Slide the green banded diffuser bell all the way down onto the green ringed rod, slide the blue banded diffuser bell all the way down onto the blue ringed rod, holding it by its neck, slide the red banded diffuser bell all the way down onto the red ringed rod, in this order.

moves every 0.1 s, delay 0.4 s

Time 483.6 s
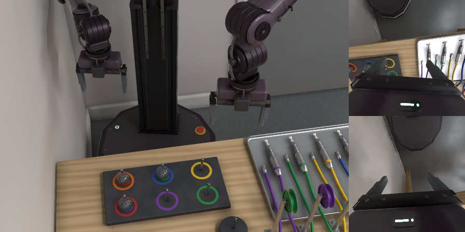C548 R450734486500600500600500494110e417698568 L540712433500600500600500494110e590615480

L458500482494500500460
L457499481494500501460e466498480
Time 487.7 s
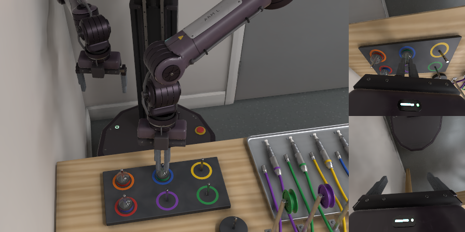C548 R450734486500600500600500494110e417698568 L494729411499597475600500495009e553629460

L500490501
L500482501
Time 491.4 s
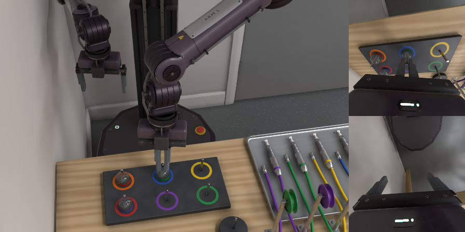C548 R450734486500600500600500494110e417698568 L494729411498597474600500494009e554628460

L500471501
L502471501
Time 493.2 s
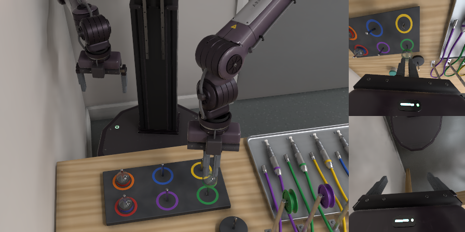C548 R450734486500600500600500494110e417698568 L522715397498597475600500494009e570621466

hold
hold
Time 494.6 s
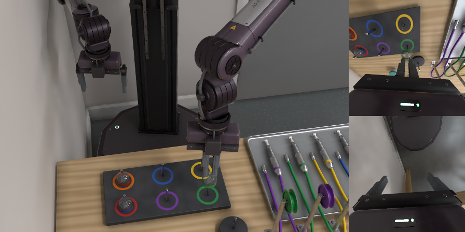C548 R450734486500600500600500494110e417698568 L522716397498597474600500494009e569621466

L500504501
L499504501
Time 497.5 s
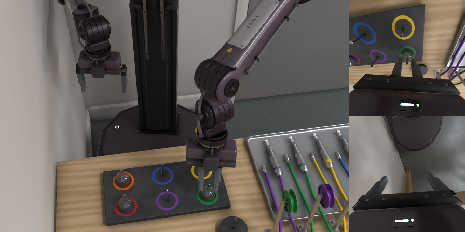C548 R450734486500600500600500494110e417698568 L521729397498597474600500494024e567628464

L464483496e473495491
L456493494e460499488
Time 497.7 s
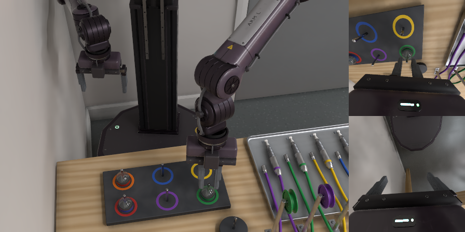C548 R450734486500600500600500494110e417698568 L521726397498597474600500494024e567627465

L451497493e455504489
L451498494e454505492
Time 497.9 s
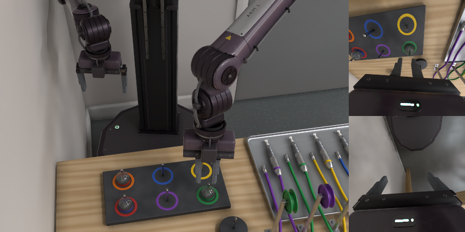C548 R450734486500600500600500494110e417698568 L518720396498597474600500495030e567624465

L452498495
L453499494
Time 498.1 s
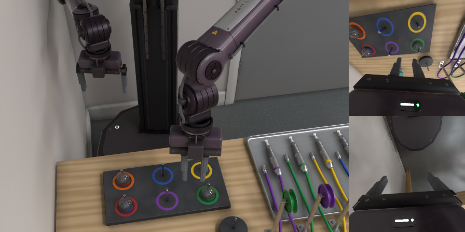C548 R450734486500600500600500494110e417698568 L510717395498597474600500494030e562623463

L455501495
L460505496
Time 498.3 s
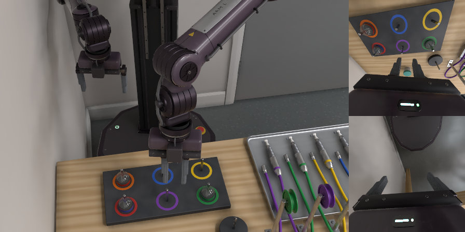C548 R450734486500600500600500494110e417698568 L498717393498597474600500494030e552623460

L473509497
L486511498
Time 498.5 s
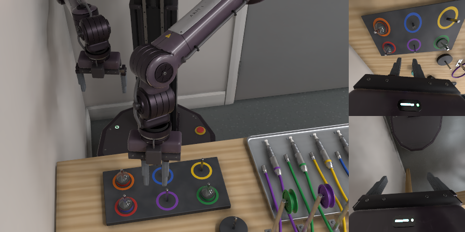C548 R450734486500600500600500494110e416698568 L485716391498597475600500495030e536626459

L495508500
L500504501
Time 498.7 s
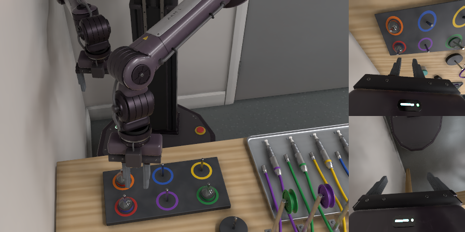C548 R450734486500600500600500494110e416698568 L478717390499597475600500495030e530627459

L502501501
hold
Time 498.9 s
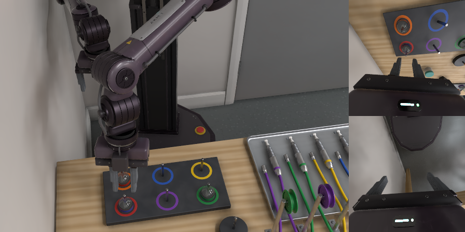C548 R450734486500600500600500494110e416698568 L472720389499597475600500495030e521630461

hold
hold
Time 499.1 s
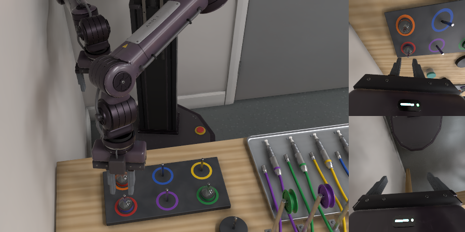C548 R450734486500600500600500494110e416698568 L471721389499597474600500495030e518632462

hold
L503500502
hold
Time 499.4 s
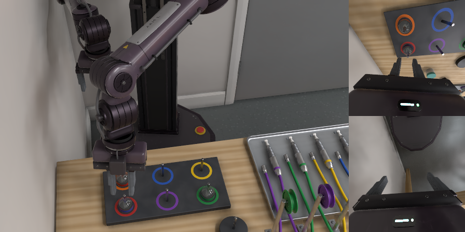C548 R450734486500600500600500494110e416698568 L472722389498597474600500494030e518633462

L502499502
hold
hold
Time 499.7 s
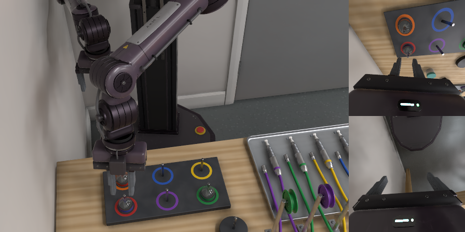C548 R450734486500600500600500494110e417698568 L472722389499597474600500494030e519633462

L501507502
L501515502
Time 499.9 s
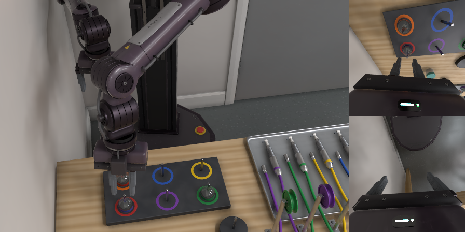C548 R450734486500600500600500494110e417698568 L472722389498597474600500494030e519633462

L501516502
L502512501500500500477
L502507502
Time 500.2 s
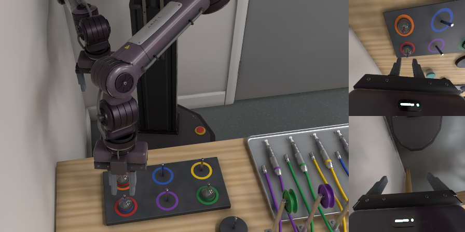C548 R450734486500600500600500494110e417698568 L472722389498597474600500495030e519634462

L501502502
hold
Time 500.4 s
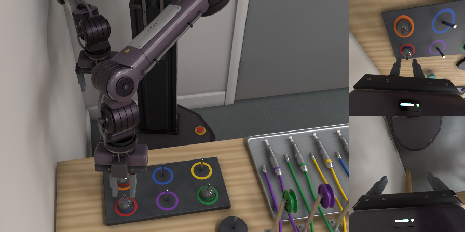C548 R450734486500600500600500494110e417698568 L472725389498597474600500495030e518635462

hold
hold
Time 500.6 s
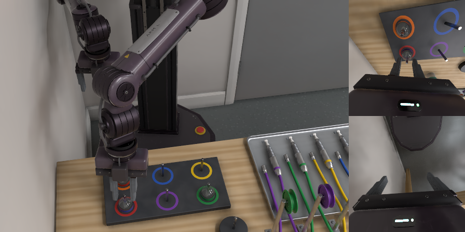C548 R450734486500600500600500494110e417698568 L472728389499597475600500494030e517637463

hold
hold
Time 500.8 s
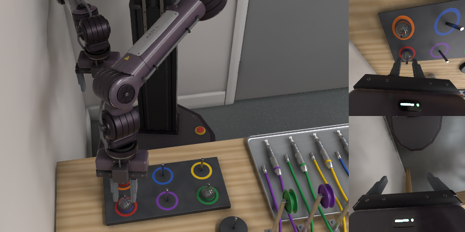C548 R450734486500600500600500494110e417698568 L472729389499597474600500495027e517638463

hold
L501494502
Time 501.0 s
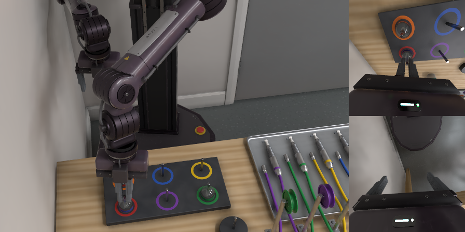C548 R450734486500600500600500494110e416698568 L472729389499597474600500494009e517638463

L501489502
L501482502
L502476502
L502471502e505481497
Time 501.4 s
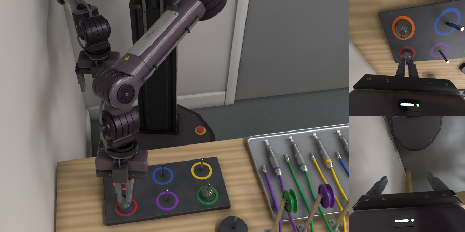C548 R450734486500600500600500494110e416698568 L472729389499597474600500494009e517638463

L502470502e504481498
L506474507e513482497
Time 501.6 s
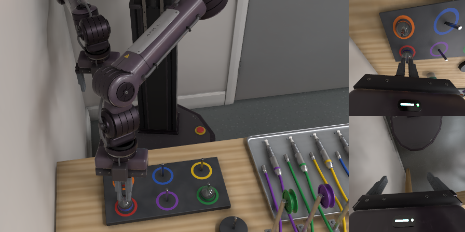C548 R450734486500600500600500494110e417698568 L472727389499597474600500494009e517636462

L512481513
L522487521
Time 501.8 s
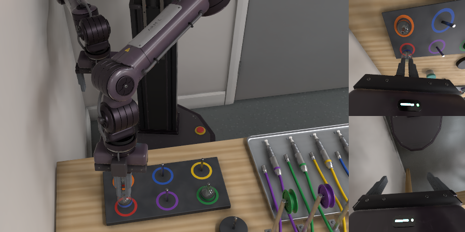C548 R450734486500600500600500494110e417698568 L472722389499597474600500495009e519633462

L528494528
L531497531
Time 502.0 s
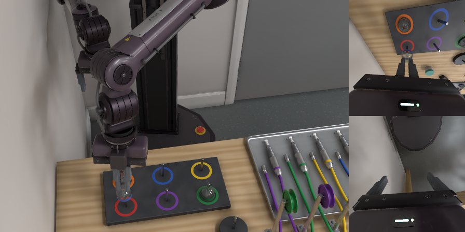C548 R450734486500600500600500494110e417698568 L473714390498597474600500494009e523626461

L531500532
L527504529500500500500e536496505
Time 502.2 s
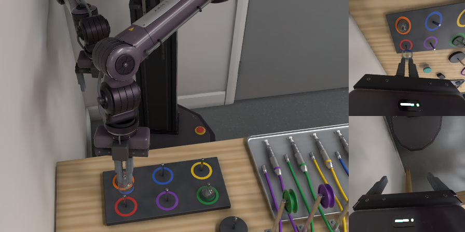C548 R450734486500600500600500494110e417698568 L476711393499597474600500495009e532623459

L522507524
L514511515
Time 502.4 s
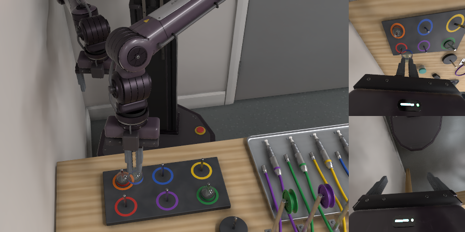C548 R450734486500600500600500494110e417698568 L481710398499597474600500495009e538622459

L506513507
L501509503
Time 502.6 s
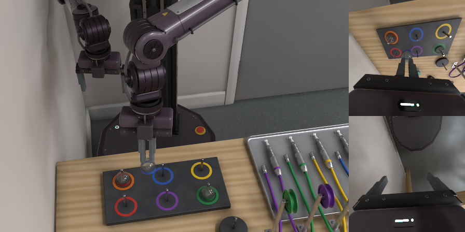C548 R450734486500600500600500494110e417698568 L488710405498597474600500495009e548621460

L500504501
L500501501
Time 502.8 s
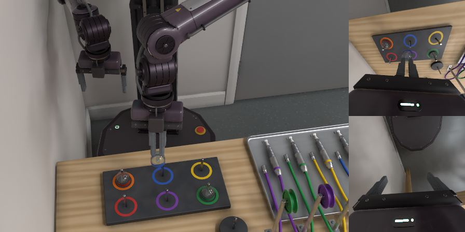C548 R450734486500600500600500494110e417698568 L493712411498596474600500495009e556621461

hold
hold
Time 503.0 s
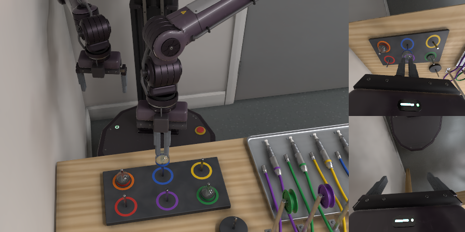C548 R450734486500600500600500494110e417698568 L494714411498597474600500494009e557622461

hold
hold
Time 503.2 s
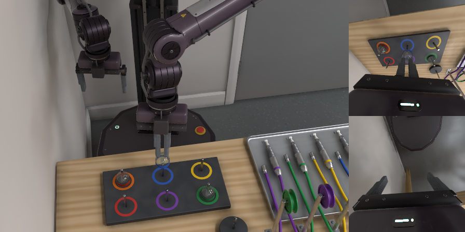C548 R450734486500600500600500494110e417698568 L494716411498597474600500495009e557622461

L499499500
hold
hold
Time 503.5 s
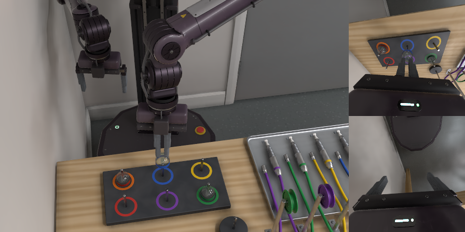C548 R450734486500600500600500494110e417698568 L494716411498597474600500495009e556622461

hold
hold
hold
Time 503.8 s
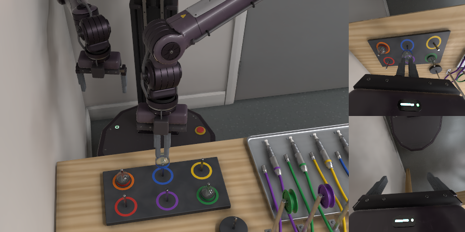C548 R450734486500600500600500494110e417698568 L494716411498597474600500495009e556622461

hold
L501500501
L501501501
L501502502
L500503502
L500504501
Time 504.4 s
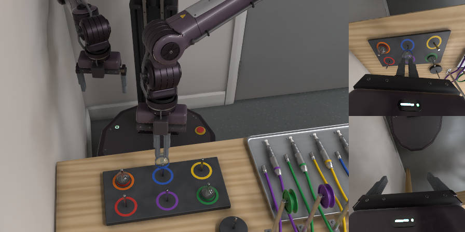C548 R450734486500600500600500494110e417698568 L494716411498597474600500495009e556622461

L500505501
L500504501
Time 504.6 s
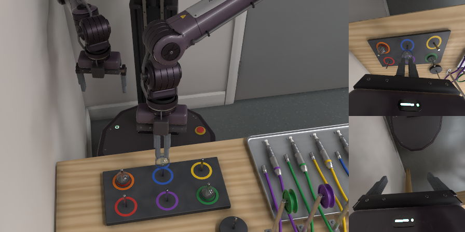C548 R450734486500600500600500494110e417698568 L494716411498597474600500495009e556623461

hold
hold
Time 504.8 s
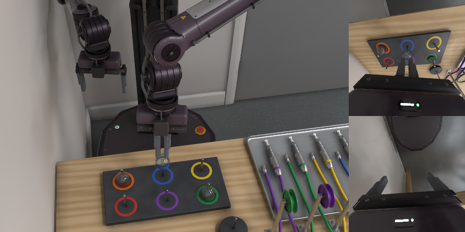C548 R450734486500600500600500494110e417698568 L494717411498597474600500495009e556623461

hold
L500507501
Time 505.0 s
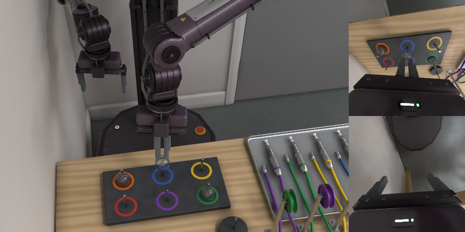C548 R450734486500600500600500494110e417698568 L494718411499597474600500495009e556624461

L500516501
L501521501
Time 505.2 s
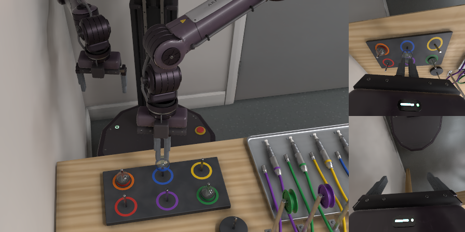C548 R450734486500600500600500494110e417698568 L494719411499597474600500495009e556624461

L501521501
L500515501
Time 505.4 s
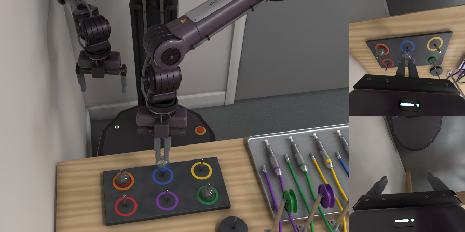C548 R450734486500600500600500494110e417698568 L494719411498597474600500495009e556624461

L500508501
Le497498499
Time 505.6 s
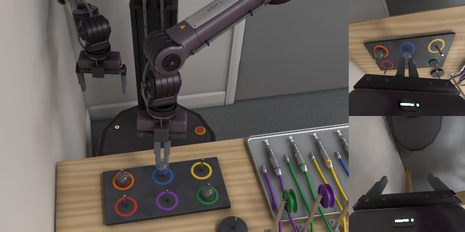C548 R450734486500600500600500494110e417698568 L494723411499597474600500494009e555626461

hold
hold
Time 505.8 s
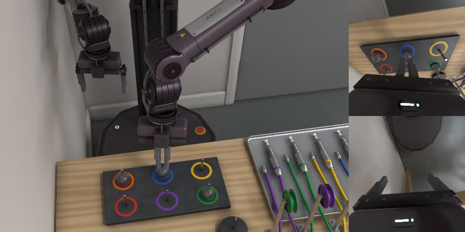C548 R450734486500600500600500494110e417698568 L494728411499597474600500495009e555629461

hold
L500500501500500500515
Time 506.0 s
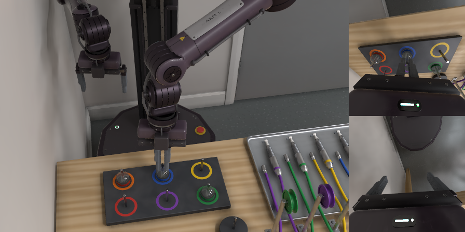C548 R450734486500600500600500494110e417698568 L494729411498597474600500495009e554629460

hold
hold
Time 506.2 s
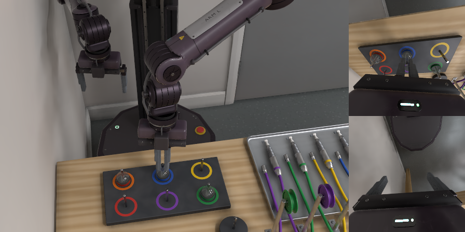C548 R450734486500600500600500494110e417698568 L494729411498597474600500495009e554629460

hold
hold
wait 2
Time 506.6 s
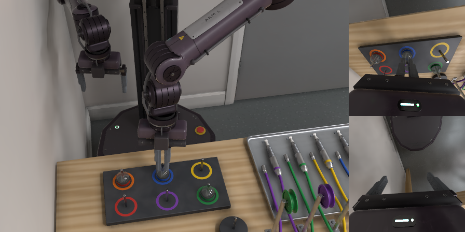C548 R450734486500600500600500494110e417698568 L494729411499597474600500495011e554629460

hold
L501487501
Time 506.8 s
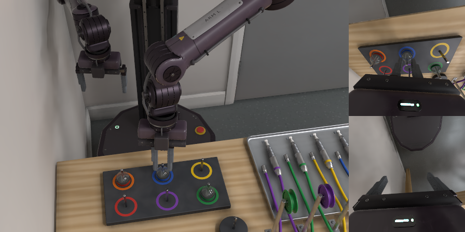C548 R450734486500600500600500494110e417698568 L494730411499597474600500495024e554629460

L499475501500500500506
L491472500
L481475498
L468483496
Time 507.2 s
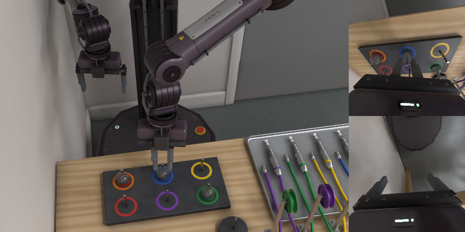C548 R450734486500600500600500494110e417698568 L494729411499597474600500494024e554628461

L459492495
L459500495e458502498
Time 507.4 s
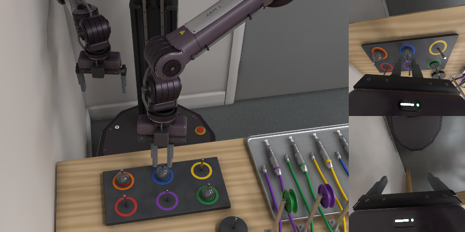C548 R450734486500600500600500494110e417698568 L493723411498597474600500495024e554625461

L464504495
L477508497
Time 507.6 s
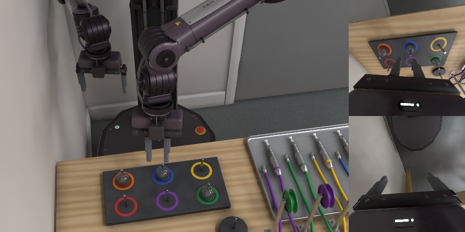C548 R450734486500600500600500494110e417698568 L490719411498597474600500494030e552625460

L488511499
L496508500
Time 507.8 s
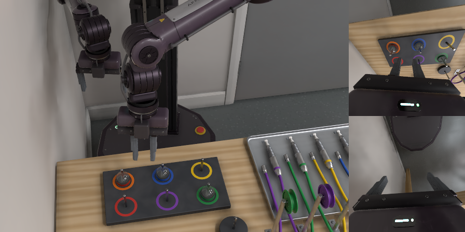C548 R450734486500600500600500494110e417698568 L481717409499597474600500494030e544625459

L500504501
hold
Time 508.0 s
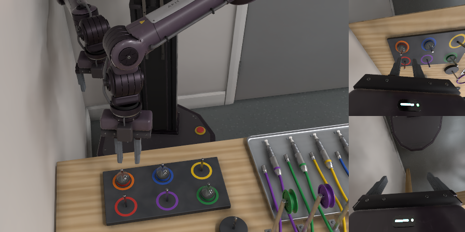C548 R450734486500600500600500494110e417699568 L472718408499597474600500495030e535626459

L501500501
hold
